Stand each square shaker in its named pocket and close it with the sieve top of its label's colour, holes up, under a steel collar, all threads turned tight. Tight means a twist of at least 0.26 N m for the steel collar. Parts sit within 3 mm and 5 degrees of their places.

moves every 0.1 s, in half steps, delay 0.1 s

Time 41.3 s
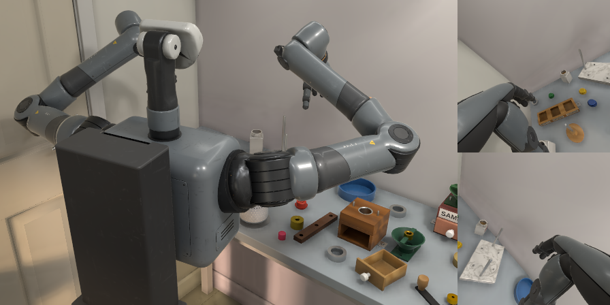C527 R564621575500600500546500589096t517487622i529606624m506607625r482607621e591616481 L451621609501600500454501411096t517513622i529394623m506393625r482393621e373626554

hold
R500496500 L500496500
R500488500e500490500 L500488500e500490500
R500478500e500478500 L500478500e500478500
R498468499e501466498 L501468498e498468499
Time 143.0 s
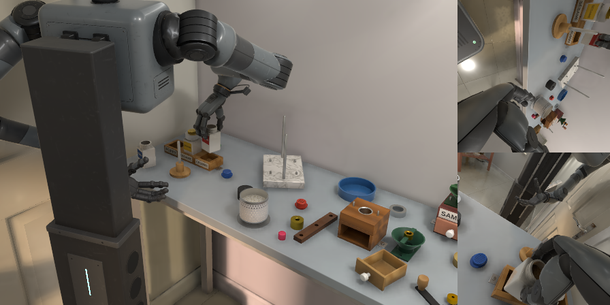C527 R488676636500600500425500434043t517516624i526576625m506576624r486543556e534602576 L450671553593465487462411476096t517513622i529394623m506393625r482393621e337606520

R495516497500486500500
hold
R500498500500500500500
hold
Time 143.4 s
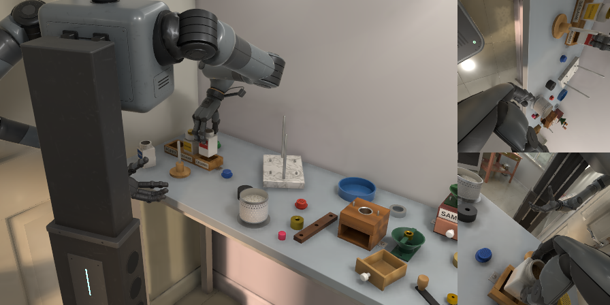C527 R486679635500600500435500424043t517516624i526576625m506576624r486543556e530602579 L450671553593465487462411476096t517513622i529394623m506393625r482393621e337605520

R500500500
R500504500500502500500t504527494
R501508498500504500500
R503510499
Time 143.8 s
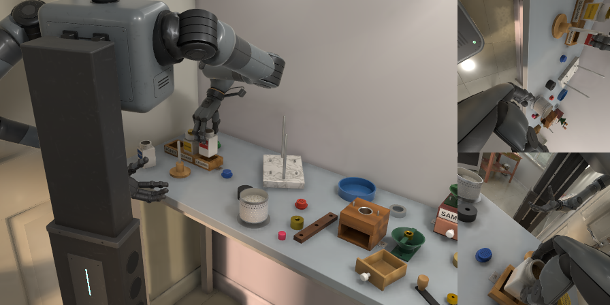C527 R486679635500600500435500424043t517516624i526576625m506576624r486543556e530603579 L450671553593465487462411476096t517513622i529394623m506393625r482393621e337605520

R503512499
R500514500
R498516499
R498522499
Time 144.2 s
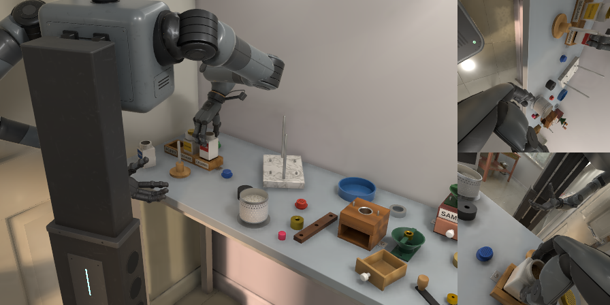C527 R486682635500600500434500425043t518516624i526576625m506576624r486543556e530604579 L450671553593465487462411476096t517513622i529394623m506393625r482393621e337605520

R500526500
R500524500
R500518500
hold
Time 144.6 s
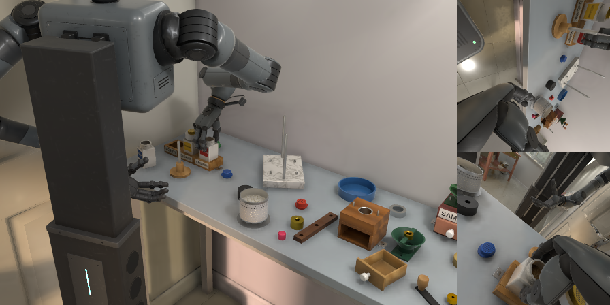C527 R486687635500600500434500425043t518516624i526576625m506576624r486543556e527606580 L450671553593465487462411476096t517513622i529394623m506393625r482393621e337605520

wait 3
Rt501514498i499493499m500493499
Rt500499500i500499500m500499500
Ri500501500m500501500
Rt500499500i500502500m500502500
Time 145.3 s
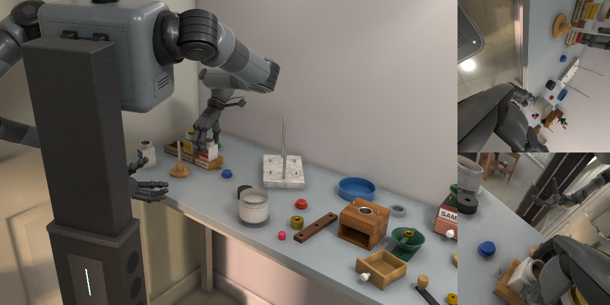C527 R486688635500600500434500425046t518514624i526577625m506576625r486543556e527606580 L450671552593465487462411476096t517513622i529394623m506393625r482393621e337605520

Rt500499500i500502500m500502500
Rt500498500i500502500m500502500
Rt500497500i500503500m500503500
hold
Ri500501500m500501500r500499502
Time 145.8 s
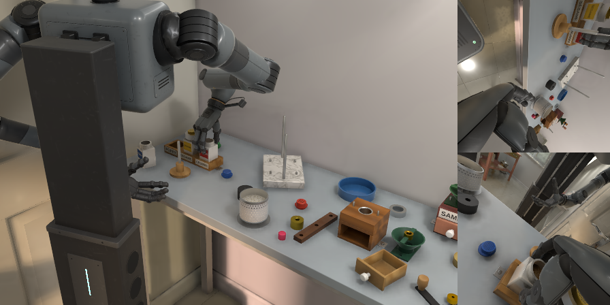C527 R486688635500600500434500425052t517512624i527580625m506580625r486543556e527606580 L450671553593465487462411476096t517513622i529394623m506393625r482393621e337605520

R500498500t499500500r500498506
R500484500t500501500r500497507
R500460500r500498506
R503442495500502500500t500501500r500500505
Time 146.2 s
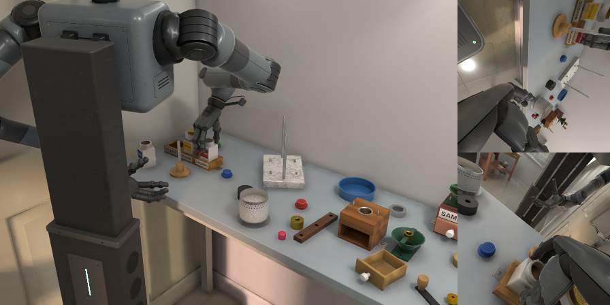C527 R486686635500600500434500425053t517512624i527581625m506581625r487540562e527606579 L450671553593465487462411476096t517513622i529394623m506393625r482393621e337605520

R506436485500506500500
R516450458500516500500e556474457
R531474425498526499500r500500501e570478421
R543496400497538501500
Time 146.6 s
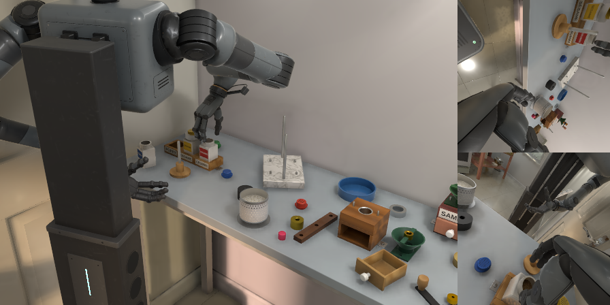C527 R488674629501600501428501431052t517512624i527581625m506581625r487541566e536601574 L450671553593464487462411476096t517513622i529394623m506393625r482393621e337606520

R551508391499548502500
R556514389499556502500
R560516391500562500500
R565518399500568500500
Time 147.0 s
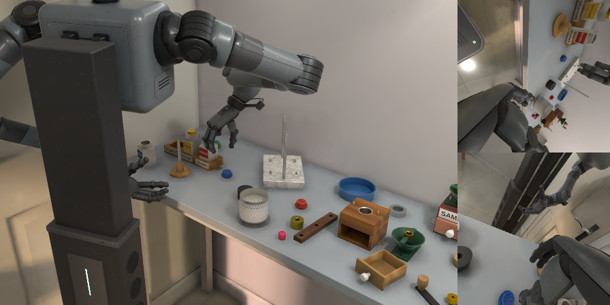C527 R500676606500600500407500462052t517512624i527581625m506581625r487540567e551596547 L450671552593465487462411476096t517513622i529394623m506393625r482393621e337606520

R572518406499572502500e519414381
R583518412497574501500e508404400
R590518419498576499500e498404422
R598518428500574500500
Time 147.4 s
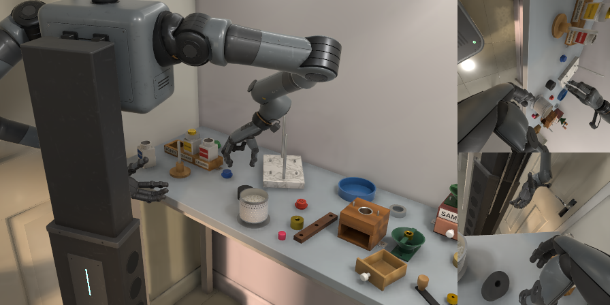C527 R516680586500600500401500515052t517512624i527581625m506581625r487540567e555578521 L450671552593465487462411476096t517513622i529394623m506393625r482393621e337606520

R605518437500570500500
R608518443500564500500
R611518450498560499500
R609522458498552499500
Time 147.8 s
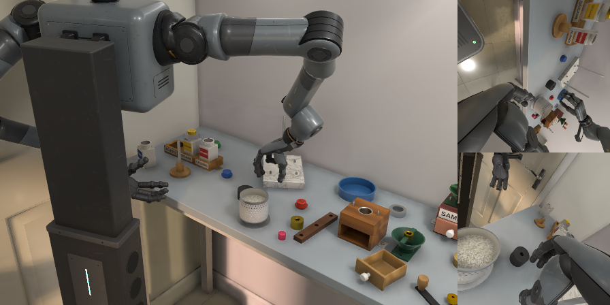C527 R539684572500600500422500562052t517512624i527581625m506581625r487540567e553563511 L450671552593465487462411476096t517513622i529394623m506393625r482393621e337605520

R600528464500542500500
R576532473500530500500
R545534483500518500500
R521526492501510498500
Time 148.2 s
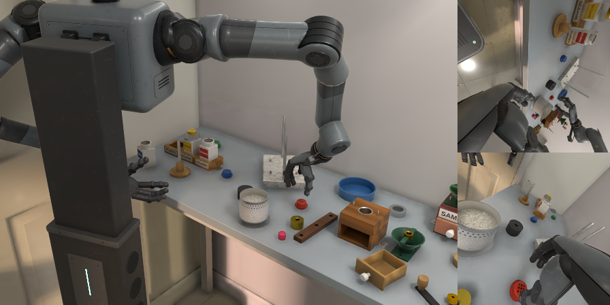C527 R559690565500600500442500582052t517512624i527581625m506581625r487540567e553565508 L450671552593465487462411476096t517513622i529394623m506393625r482393621e337605520

hold
hold
hold
hold
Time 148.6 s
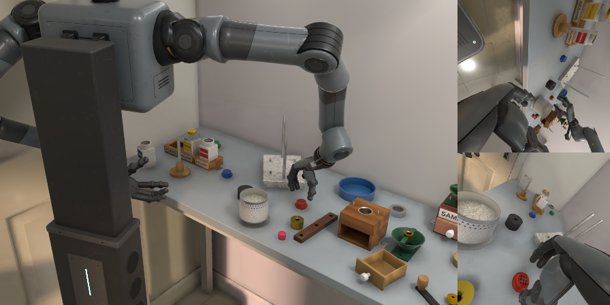C527 R560692564500600500445500583052t517512624i527581625m506581625r487540567e552569507 L450671553593465487462411476096t517513622i529394623m506393625r482393621e337605520

R500512500t500505500i500495500m500495500e497516489
R498524499e495528488
R497530498t500505500i500495500m500495500e494536487
R499528502t500504500i500495500m500495500e495534492
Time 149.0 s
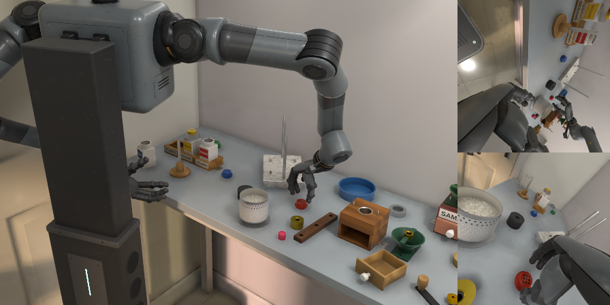C527 R560696564500600500445500583044t517516624i526577625m506577625r487540567e552572506 L450671553593465487462411476096t517513622i529394623m506393625r482393621e337606520

R497524501t500504500i500495500m500495500e493530489
R500514500t500504500i500495500m500495500
R501508498t500504500i500495500m500495500
Rt500504500i500495500m500495500
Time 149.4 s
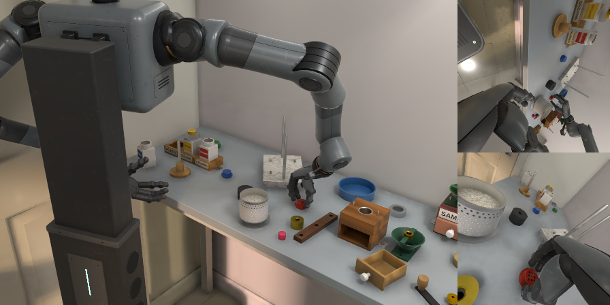C527 R560700564500600500445500583034t517520624i526571625m506571625r487540567e551578504 L450671552593465487462411476096t517513622i529394623m506393625r482393621e337605520

Rt500505500i500495500m500495500
R499500502t500505500i500495500m500495500
Rt500505500i500495500m500495500
Rt499500500i500499500m500495500
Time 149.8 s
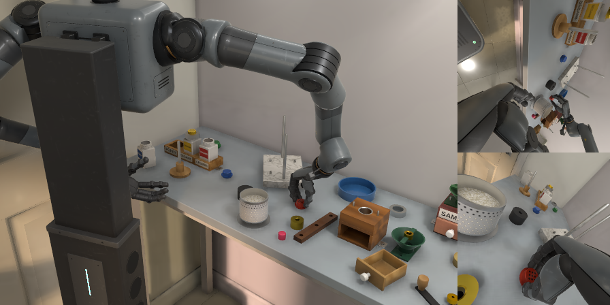C527 R560700564500600500445500583024t517525624i525566625m506565625r487540567e551578504 L450671552593465487462411476096t517513622i529394623m506393625r482393621e337606520

Rt500504499i500498499m500498499
Rt501511497i500496498m500497498r500500498
R500498500t501514497i500495499m500496498r500500497
R495480501500498500500t501512497
R485460505500494500500i499494499m500494498r500500497
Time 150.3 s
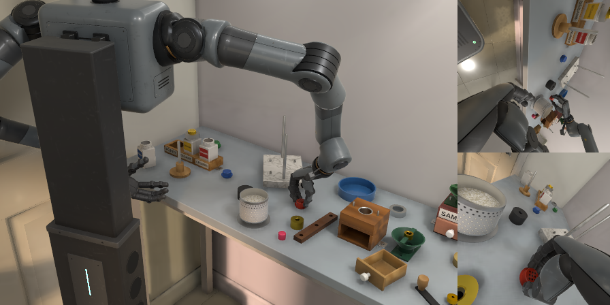C527 R560700564500600500445500583022t517526623i525565624m506564625r487540565e551578504 L450671552593465487462411476096t517513622i529394623m506393625r482393621e337606520

R459450515500484500500t501511497r500500497
R426452526499476502500i499493498
R405460534499468502500t501512497r500500497
R399466540500460500500
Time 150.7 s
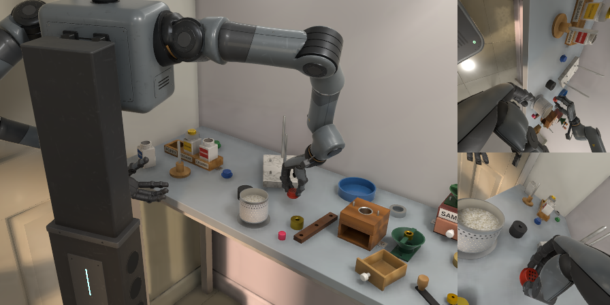C527 R551691567500600500436500577021t517526623i525565625m506564625r487540561e552569505 L450671552593465487462411476096t517513622i529394623m506393625r482393621e337606520

R396468545500454500500t501513497r500501497
R399470549500450500500m500493497
R402470556501446503500r500501498
R408470561501444503500t502515497i499492498r500501498e509552536
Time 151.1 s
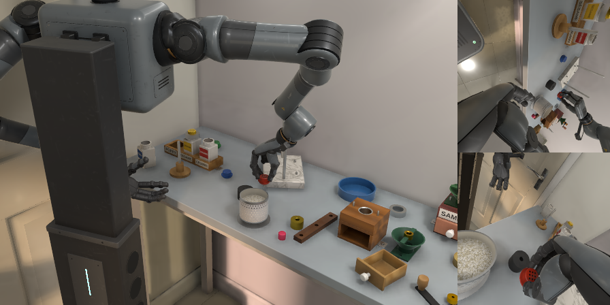C527 R529684577500600500414500552021t517526623i525565625m506564625r487541558e553568509 L450671553593465487462411476096t517513622i529394623m506393625r482393621e337606520

R412470569500442500500t502516496m500492497
R419470578500440500500r500501499
R427472584502440501500
R432470590502442501500
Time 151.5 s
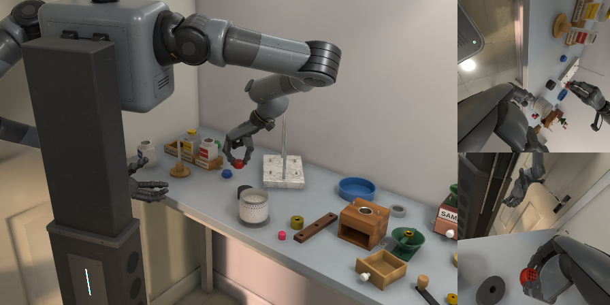C527 R510677591500600500401500511021t517527624i525564625m506564625r486542556e554583520 L450671552593465487462411476096t517513622i529394623m506393625r482393621e337605520

R439472591500448500500
R443472596500450500500
R448472599500456500500
R451474601500460500500
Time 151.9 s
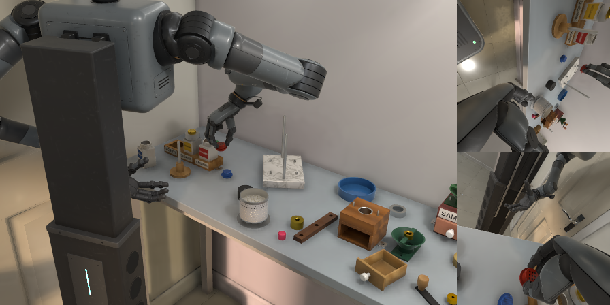C527 R496671611500600500405500470021t517527624i525564625m506564625r486543556e550598543 L450671552593465487462411476096t517513622i529394623m506393625r482393621e337605520

R459486592500468500500
R467498578500478500500
R478514552500486500500
R489524526502492501500
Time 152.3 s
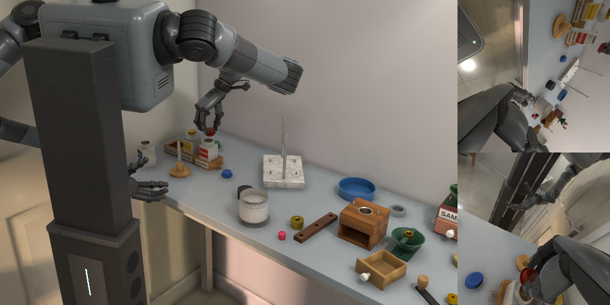C527 R487668631500600499415499448021t517527624i525564625m506564625r486543556e539602567 L450671553593465487462411476096t517513622i529394623m506393625r482393621e337605520

R498518508
hold
R501500498501500498500
hold
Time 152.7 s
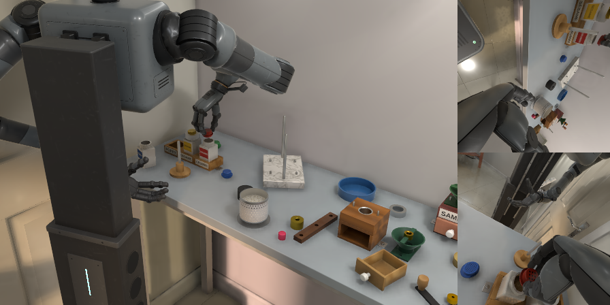C527 R486671635499600500417499445021t517527624i525564625m506564625r486543556e536604572 L450671553593465487462411476096t517513622i529394623m506393625r482393621e337605520

R500502500
R502508501
R504516500
R503518499
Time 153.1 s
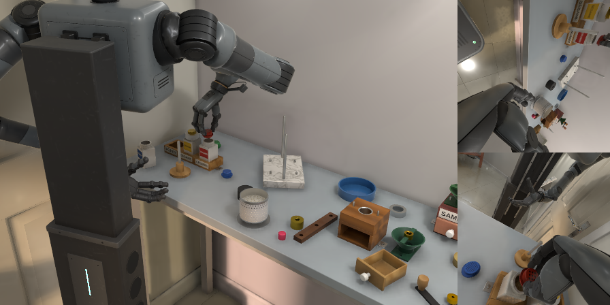C527 R486672635500600500417500445021t517527624i525564625m506564625r486543556e536604572 L450671553593465487462411476096t517513622i529394623m506393625r482393621e337605520

R501514498
R500512500
R500512500
R498512499
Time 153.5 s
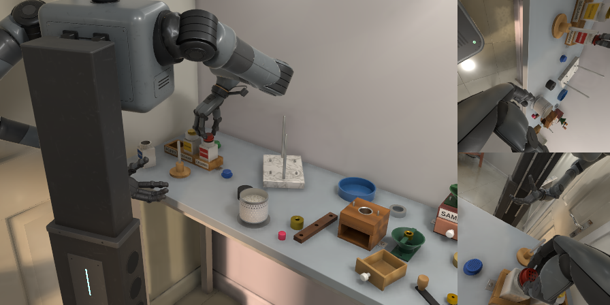C527 R486675635500600500417500445021t517527624i525564625m506564625r486543556e535605572 L450671553593465487462411476096t517513622i529394623m506393625r482393621e337605520

R500512500e500498504
R500508500
hold
hold
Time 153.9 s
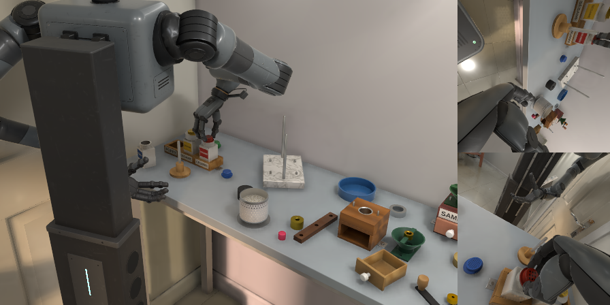C527 R486677635500600500417500444021t517527624i525564625m506564625r486543556e534605572 L450671553593465487462411476096t517513622i529394623m506393625r482393621e337606520

Rt501508499i500496499m500496499
Rt500501500i500499500m500499500
Rt500499500i500501500m500501500
Rt500499500i500502500m500502500
Rt500498500i500503500m500503500
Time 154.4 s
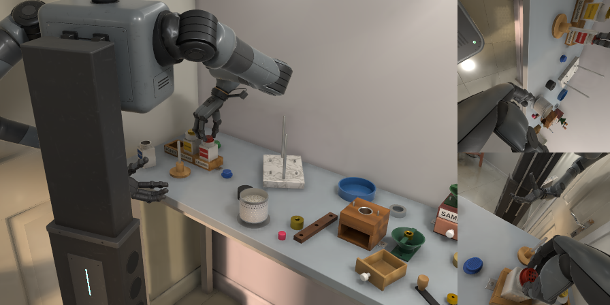C527 R486677634500600500417500445023t517525624i525565625m506564625r486543556e534605572 L450671552593465487462411476096t517513622i529394623m506393625r482393621e337606520

Rt500498500i500503500m500503500
Rt500492500i501509500m500511500r500499504
R500500500t500488500i501513500m500519500r500499505
Rt500484500i502516500m500525499r500500506
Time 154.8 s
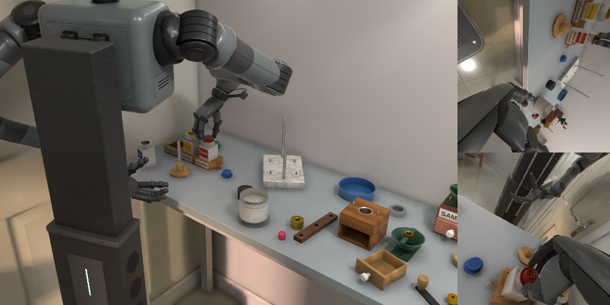C527 R486678635500600500417500445031t517522624i526570625m506568624r486542557e534605572 L450671553593465487462411476096t517513622i529394623m506393625r482393621e337606520

Rt500486500i501515500m500517500r500499506
Rm500507500r500499505
Rm500500501
Rr500499502
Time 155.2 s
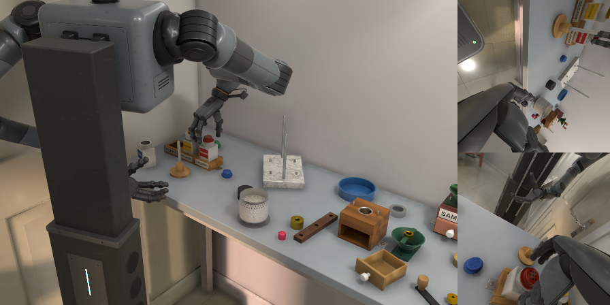C527 R486678634500600500417500445068t517505624i527588625m506591624r487541565e534605572 L450671553593465487462411476096t517513622i529394623m506393625r482393621e337606520

Rm500499500
hold
R500498500
R500484500
R503462499500502500500
R515444495500510500500
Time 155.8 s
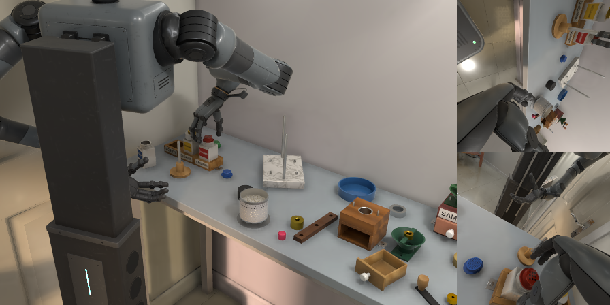C527 R486676635500600500417500445070t517504624i527589625m506590624r487540567e535605572 L450671553593465487462411476096t517513622i529394623m506393625r482393621e337606520

R538438490500518500500
R568448484500526500500
R595470477500534500500
R612492471499542502500
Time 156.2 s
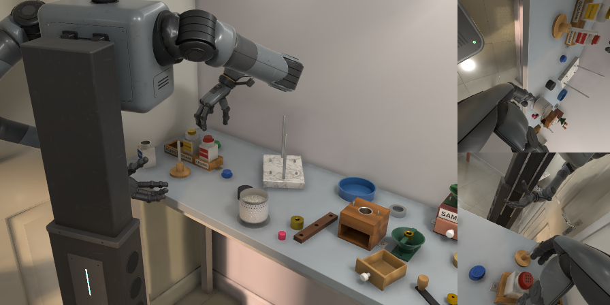C527 R494664633500600501411501455070t517504624i527589625m506590624r487540567e542600565 L450671553593464487462411476096t517513622i529394623m506393625r482393621e337606520

R616506469497546501500e539472423
R613512470498550499500e532470426
R613514470500554500500e526472425
R612514464500556500500e522470424
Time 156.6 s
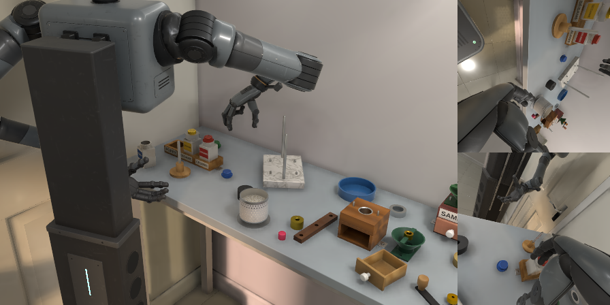C527 R519664626500600500401500488070t517504624i527589625m506590624r487540567e551594548 L450671552593465487462411476096t517513622i529394623m506393625r482393621e337606520

R614514461500560500500
R611514459500564500500
R610516456499566497500
R608516452499566497500
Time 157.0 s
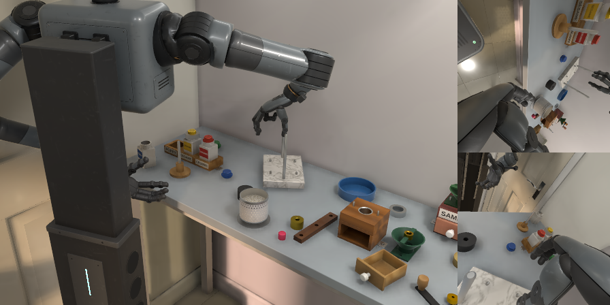C527 R543667618499600500405499533070t517504624i527589625m506590624r487540567e555588532 L450671553593465487462411476096t517513622i529394623m506393625r482393621e337606520

R607514449500568500500
R604514446500570500500e498458448
R602514442500570500500e497458454
R601514439499568497500e496462460
